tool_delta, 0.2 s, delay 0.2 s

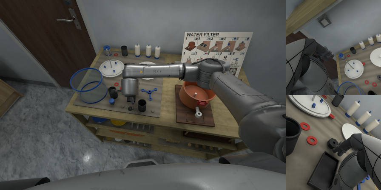R -63 633 439, 0 100 0, 7 0 100, 104, tips 9 -9 133, 26 112 135, 7 112 135, -11 43 72. L -184 115 425, 0 100 0, 10 0 -100, 104, tips 9 10 133, 25 -112 135, 6 -113 135, -11 -113 131. Base. Head -6 56. Camera 669, 0 83 56, 100 0 0

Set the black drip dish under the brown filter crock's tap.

R499500509500500500485t502508501i500496501m500491500r500500500 L500500500500500500500 E500500
